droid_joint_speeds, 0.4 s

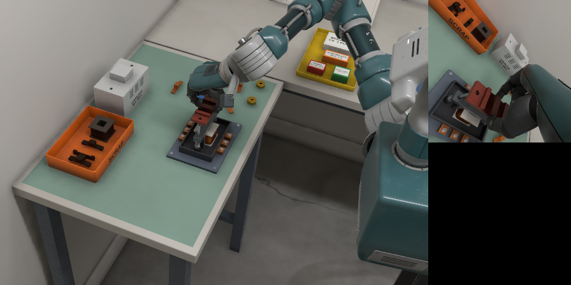R joints 126 58 -111 129 71 -90 73, 467 -211 129, -3 -24 -97, 99 -17 1, 19, tips 15 22 124, 15 67 126, 7 45 63, -10 42 56, -22 42 51. Torso joints 527. Base. Camera 294 740 977, 11 -70 -71, -97 -22 7

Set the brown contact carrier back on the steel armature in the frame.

[-0.07, 0.01, -0.03, 0.02, -0.09, 0.03, 0.05, 0.97, 0.000, 0.000, 0.000, 0.000, 0.000, 0.000, 0.000, 0.000, 0.000, 0.000, 0.000, 0.000, 0.000, 0.000, 0.000, 0.000, 0.000, 0.000, 0.000]
